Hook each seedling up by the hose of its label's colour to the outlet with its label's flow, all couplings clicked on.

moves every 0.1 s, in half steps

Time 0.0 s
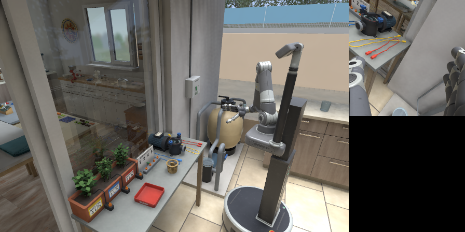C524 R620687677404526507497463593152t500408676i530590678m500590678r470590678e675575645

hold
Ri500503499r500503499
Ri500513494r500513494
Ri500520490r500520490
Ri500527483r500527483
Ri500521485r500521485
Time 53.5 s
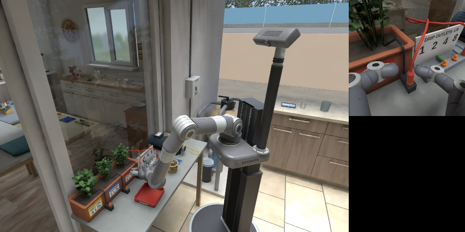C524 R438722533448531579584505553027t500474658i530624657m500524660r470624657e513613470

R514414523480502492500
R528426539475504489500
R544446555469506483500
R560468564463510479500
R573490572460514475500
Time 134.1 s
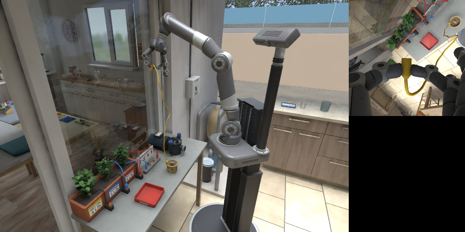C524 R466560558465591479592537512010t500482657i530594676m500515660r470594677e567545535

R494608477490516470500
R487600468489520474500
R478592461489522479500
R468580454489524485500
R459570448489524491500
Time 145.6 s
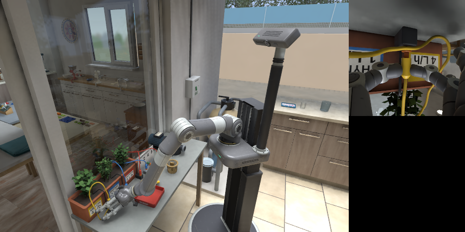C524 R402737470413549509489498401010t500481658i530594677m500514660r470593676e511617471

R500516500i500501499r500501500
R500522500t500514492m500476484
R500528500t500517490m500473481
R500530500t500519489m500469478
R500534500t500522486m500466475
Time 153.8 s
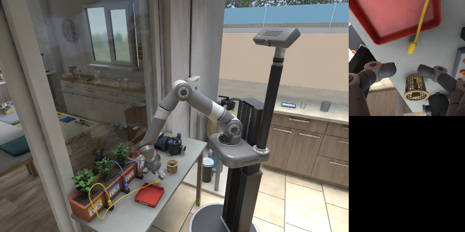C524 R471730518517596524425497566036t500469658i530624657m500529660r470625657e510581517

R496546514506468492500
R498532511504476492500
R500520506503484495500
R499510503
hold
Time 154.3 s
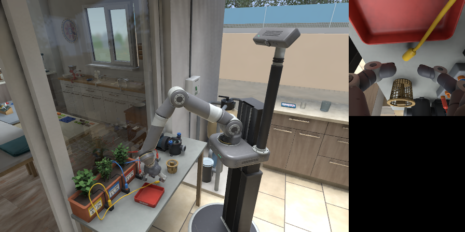C524 R470739521518594530414500550036t500469658i530624657m500529660r470625657e505588514

hold
hold
R501508502497498503500
R501516502495496504500
R499526503492496507500
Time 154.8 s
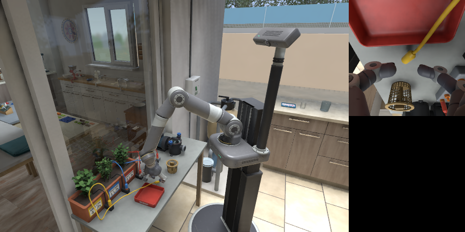C524 R470741521515595528413500548036t500469658i530624657m500529660r470625657e505589515

R499534503489498510500
R499532504492498507500
R499526503495498504500
R500520500
R500512500
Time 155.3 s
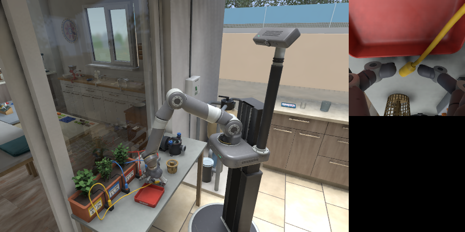C524 R470749521511597523412498547036t500469658i530624657m500529660r470625657e503592517

hold
R500502500
Rt500507500m500495500
Rt500508500
Rm500495500
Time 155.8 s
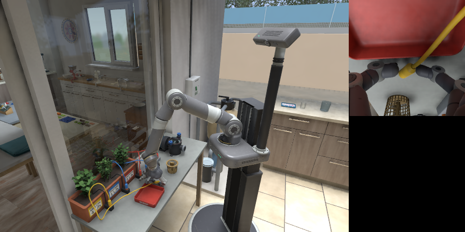C524 R469749521510597523412498547026t500475658i530624657m500525660r470625657e503593517

Rm500495500
Rm500495500
Rt500502500m500495500
Rt500503500m500495500
Rt500499499m500499499
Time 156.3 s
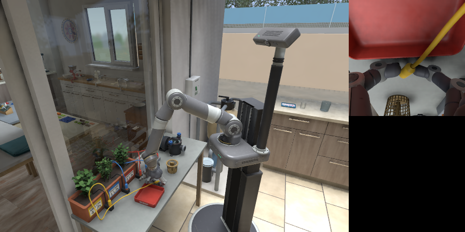C524 R469749521510597523412498547018t500478659i530624657m500519661r470625657e503592517

Rt500502497i500498502m500496497r500498502
Rt500504496i500493506m500492495r500493506
Rt500506497m500489495r500493506
Ri500492506r500492506
Rt500506498i500492506r500492506
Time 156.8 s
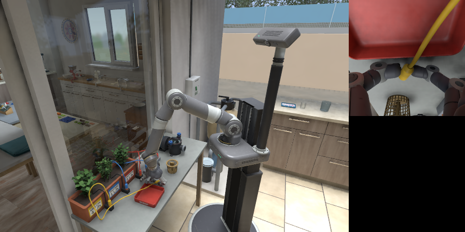C524 R469749521510597523412498547014t500479657i530616664m500516658r470616664e503592517

Rt500507498i500492506r500492506
Ri500492505m500491497r500492505
R500498500t500509496i500492505m500487495r500492505
R500494500t500517491m500475486r500494504
R500490500t500524484i500493504m500465474r500493504e503494508
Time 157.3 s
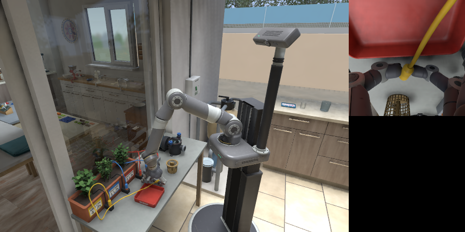C524 R469748521510597523412498547011t500481657i530605671m500515658r470605672e503592517

R500482500500502500500i500494503e508486510
R501470502501504502500t500524484i500495503m500465474r500496502e515476506
R502452506502510506500t500523486i500495502r500496502
R503438508501518510500i500496502r500496502
R501426510501528515500
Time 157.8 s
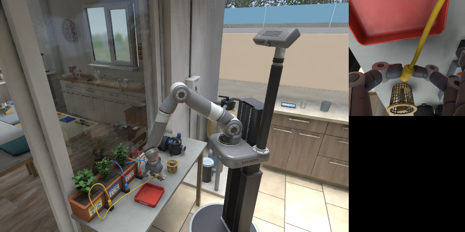C524 R470736522507597523418493557010t500482656i530597676m500515658r470598675e509583518

R501416515500536519500i500498501r500497501
R501410516499544522500
R502406518498550524500
R501406523498552524500
R501412521497548522500
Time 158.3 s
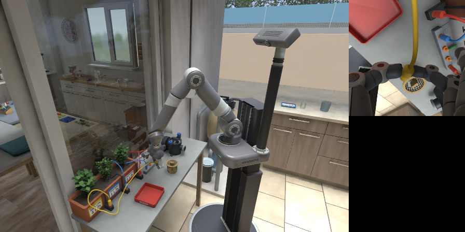C524 R470711527494598520454479586010t500482656i530595676m500515658r470595676e528563518

R502446512496530514500
hold
hold
hold
hold
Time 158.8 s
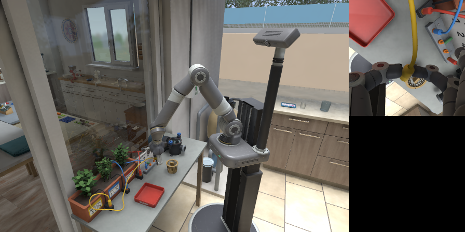C524 R470706528492598520463479590010t500482656i530595676m500515658r470595676e534559519

R500496500
R500492500
R501484502
R500476506498500501500
R498468518495502504500
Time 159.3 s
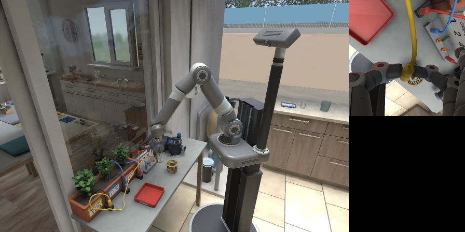C524 R469702529492598519463480591010t500482656i530595676m500515658r470595676e536557520

R498466530489506506500
R498468545484510510500
R498474558479516513500
R500486568477522518500
R498494577476526523500e527490561
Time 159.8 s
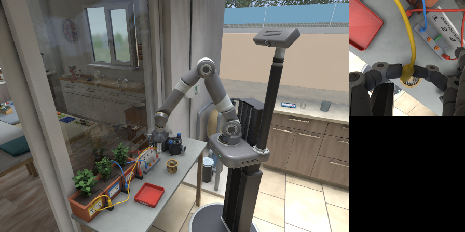C524 R469696544481598504478492597010t500482656i530595676m500515658r470595676e545552533

R498506577479530526500e519496557
R499514572486536526500e512502553
R499522566493538523500e501506542
R497528560501540521500
R496534552508542518500
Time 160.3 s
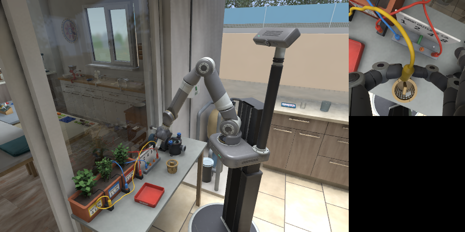C524 R467701563461592507514499599010t500482656i530595676m500515658r470595676e546553545

R496536544514542516500
R493538536518542517500
R491540535520542516500
R489542531522540516500e423546441
R486544526524540515500e420556438
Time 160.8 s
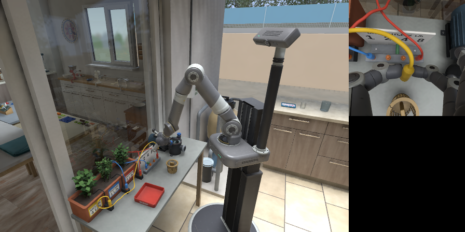C524 R465711574457582538552488585010t500482656i530595676m500515658r470595676e530561534

R483546518525540517500e417568429
R481546513527538516500
R480546511527536518500
R480546511528534520500
R482544510526530521500
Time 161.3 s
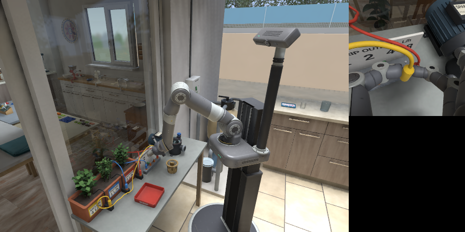C524 R460724579463563569579482558010t500482656i530595676m500515658r470595676e509583514

R484540508523526520500
R487534504520520516500
R489526504515514514500
R491516503510508509500
R494510502506504506500
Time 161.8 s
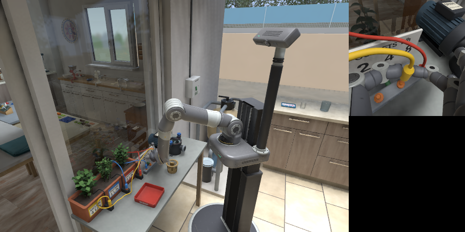C524 R457730581468547582589486543010t500482656i530595676m500515658r470595676e501603502

R498504501503502503500
hold
hold
hold
R501516502494500500500
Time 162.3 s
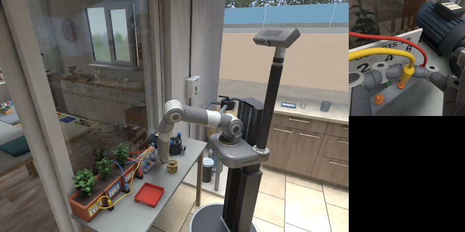C524 R457731581468547582589486543010t500482656i530595676m500515658r470595676e500605501

R501532502489500499500
R501532502492500501500
R501526502
R500518500
R500516500e494512508
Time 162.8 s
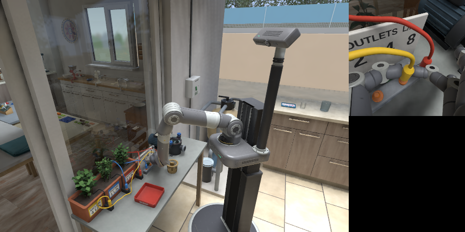C524 R457738582468550580589489543001t500484655i530595676m500509656r470595676e498609503

R500516500
R501516502t500519490i500499500m500472480r500499500
R502518499
R504520499t500493505i500530480m500501505r500530481
R500500500500500500500m500499504
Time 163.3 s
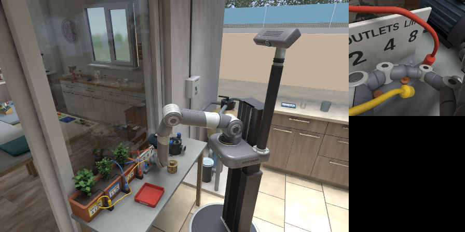C524 R457741582468550580590489543000t500487655i530611667m500504657r470612667e497611504

R500498500i500523484m500499504
Rt500504499i500506495m500495497r500505495
Rt500516492i500496504m500480485r500498502
Rt500524484i500492506m500470472r500493506
Rt500524484i500492506m500468471r500492506
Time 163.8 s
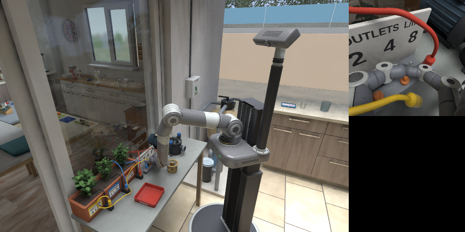C524 R457740582467550580589489543000t500488656i530617663m500504658r470619662e497611504

Rt500520487i500492506m500471476r500491507
R503498497t500517489i500495504m500473479r500495504
R504496494t500508494i500501500m500485488r500505496
R508492491499500498500t500494499i500508494m500507498r500505496
R513486487499498496500t500486502i500511491m500519501r500511491
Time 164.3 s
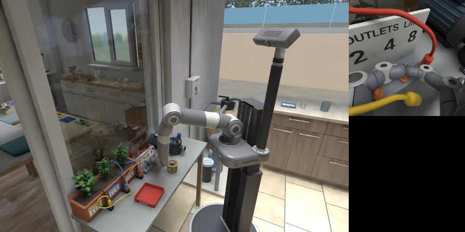C524 R458739580468551580589488543000t500485655i530618663m500507657r470612667e498610503

R518480483499496492500m500519502r500511491
R523476486496492482500m500513503r500511491
R526478489494486475500i500502498r500509492
R528480497494480468500t500498500r500505496
R527484497492476465500
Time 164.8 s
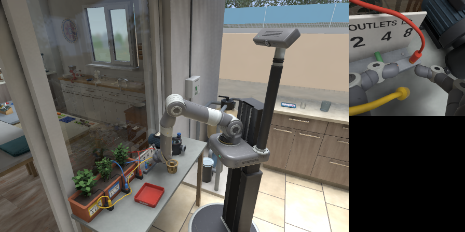C524 R465734577470561574578471556026t500474658i530624657m500524660r470624658e502598506

R518490490492474465500
R509498482494472464500e516462528
R494508468495472466500
R484516459498472469500
R475522451499472471500
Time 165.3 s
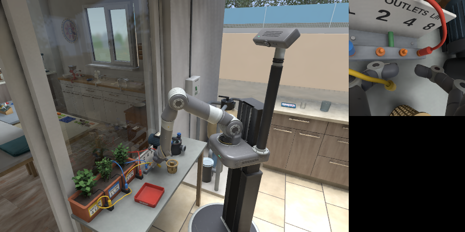C524 R464736569473572564548453574026t500474658i530625657m500524660r470624657e505590511

R473524450499472473500
R475522456500474475500
R481518462499478479500
R487512475499484485500
R491508486499490492500
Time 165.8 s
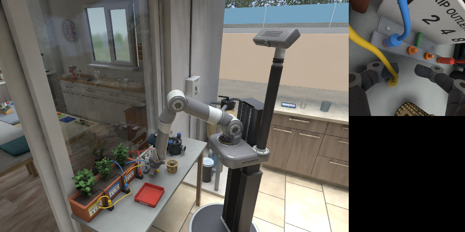C524 R459741559475577558522446581026t500474658i530625657m500524660r470624657e504593510

hold
hold
hold
hold
hold
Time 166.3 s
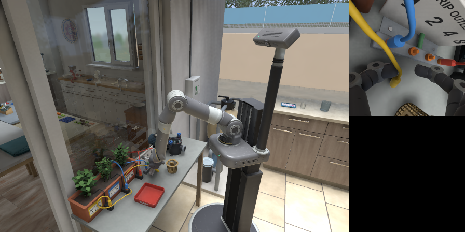C524 R458741559475578558521446582026t500474658i530625657m500524660r470624657e504593510

R502502499496502499500
R504502499491506499500
R506504498487514498500
R507508496482520498500
R508510493480524496500
